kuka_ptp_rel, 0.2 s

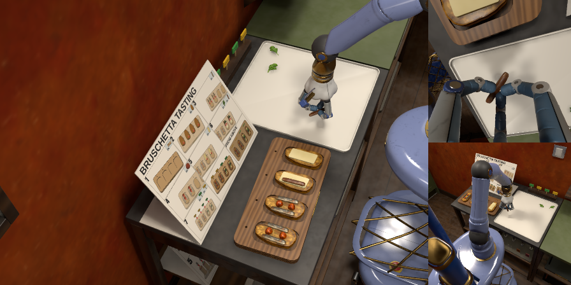R joints -18 22 -12 121 7 38 45, 440 51 80, 0 0 -100, 73 -69 0, 8, tips 0 -15 132, 7 7 130, -7 7 130. Torso joints 505. Base. Camera 186 1116 1309, 31 -54 -78, -90 -43 -7

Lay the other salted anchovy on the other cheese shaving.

PTP_REL {A1 -9.37, A2 1.31, A3 -2.76, A4 -1.77, A5 1.65, A6 0.78, A7 21.67}
GRIP(0.0)
